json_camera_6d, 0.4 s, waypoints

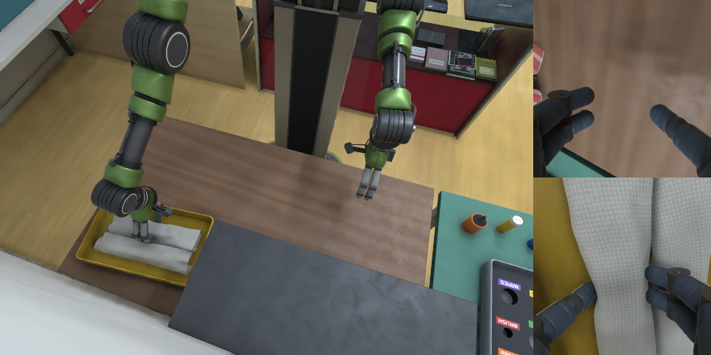R -329 150 922, -4 69 72, -24 69 -68, 40, tips 0 -29 145, 12 28 147, -12 28 147. L 275 28 895, -11 80 59, 28 -54 79, 49, tips 0 34 145, 12 -33 146, -12 -33 147. Base. Camera 902, -2 -48 -88
{"right": {"position": [-0.329, 0.150, 0.922], "rotation": [0.970, 0.198, -0.141, -0.240, 0.694, -0.679], "gripper": 0.040, "thumb": [0.000, -0.029, 0.145], "index": [0.012, 0.028, 0.147], "middle": [-0.012, 0.028, 0.147]}, "left": {"position": [0.275, 0.028, 0.895], "rotation": [-0.954, -0.249, 0.167, 0.280, -0.543, 0.791], "gripper": 0.049, "thumb": [0.000, 0.034, 0.145], "index": [0.012, -0.033, 0.146], "middle": [-0.012, -0.033, 0.147]}, "base": [0.000, 0.000, 0.000]}

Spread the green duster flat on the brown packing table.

{"right": {"position": [-0.324, 0.111, 0.876], "rotation": [0.970, 0.197, -0.142, -0.237, 0.635, -0.735], "gripper": 0.053, "thumb": [0.000, -0.035, 0.145], "index": [0.012, 0.033, 0.147], "middle": [-0.012, 0.033, 0.147]}, "left": {"position": [0.275, 0.027, 0.895], "rotation": [-0.954, -0.249, 0.166, 0.280, -0.543, 0.792], "gripper": 0.049, "thumb": [0.000, 0.034, 0.146], "index": [0.012, -0.032, 0.146], "middle": [-0.012, -0.033, 0.147]}, "base": [0.000, 0.000, 0.000]}
